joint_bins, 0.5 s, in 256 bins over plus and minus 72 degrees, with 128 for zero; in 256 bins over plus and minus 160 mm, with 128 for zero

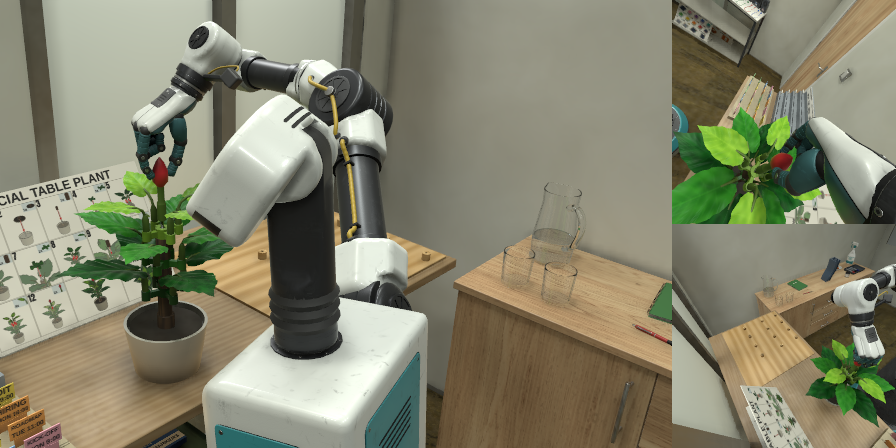R joints -23 135 58 -1 82 92, 510 -408 394, 1 0 -100, 48 88 1, 10, tips 15 30 124, 15 66 125, 7 45 63, -10 42 56, -22 41 51. Torso joints 273. Base. Camera -237 531 823, 37 -84 -40, -90 -43 6

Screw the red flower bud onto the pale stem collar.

128 127 130 127 126 127 0 128 128 128 128 128 128 128 128 128 128 128 128 128 128 128 128 128 128 128
